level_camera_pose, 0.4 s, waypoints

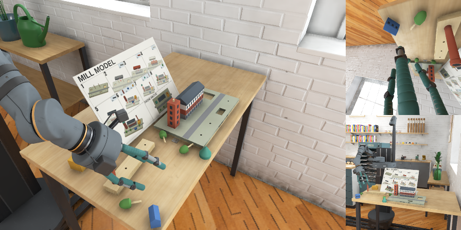R -69 520 429, 60 77 23, -80 58 16, 76. Base. Camera 650, 0 61 79, 100 0 0
R483630357560577523420558516076 B500500500

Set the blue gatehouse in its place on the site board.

R482635343558581513420559491076
